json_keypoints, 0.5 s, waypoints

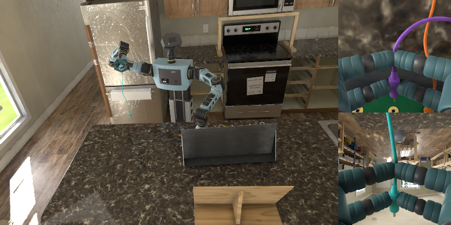R 460 -233 485, 79 21 -58, -26 97 0, 0, tips 19 -5 108, 19 6 108, -19 9 107, -19 -10 107. L 558 382 63, -1 0 -100, -36 93 1, 0, tips 19 4 107, 19 -5 106, -19 -10 107, -19 10 107. Base. Camera 1826 713 1146, -77 -34 -54, -35 93 -8
{"right": {"points": [365.5, -258.8, 554.5, 462.7, -243.1, 485.1, 457.5, -223.8, 485.1], "thumb": [18.6, -4.5, 108.0], "index": [18.6, 5.6, 107.6], "middle": [-18.6, 9.4, 106.8], "ring": [-18.6, -10.4, 107.1]}, "left": {"points": [559.0, 381.8, 183.3, 554.5, 391.7, 63.4, 561.8, 373.0, 63.2], "thumb": [18.6, 4.3, 106.8], "index": [18.6, -5.5, 106.5], "middle": [-18.6, -10.1, 107.0], "ring": [-18.6, 9.8, 106.9]}, "base": [0.0, 0.0, 0.000]}

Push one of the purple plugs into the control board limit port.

{"right": {"points": [366.0, -258.8, 554.3, 463.2, -243.3, 484.8, 457.9, -223.7, 484.8], "thumb": [18.6, 7.7, 96.8], "index": [18.6, -13.4, 88.7], "middle": [-18.6, -8.1, 90.5], "ring": [-18.6, 7.3, 91.3]}, "left": {"points": [568.8, 385.1, 183.0, 567.2, 396.3, 63.1, 574.2, 377.5, 62.9], "thumb": [18.6, -7.1, 96.5], "index": [18.6, 11.2, 90.3], "middle": [-18.6, 7.7, 91.5], "ring": [-18.6, -7.7, 91.1]}, "base": [0.1, 0.1, 0.000]}
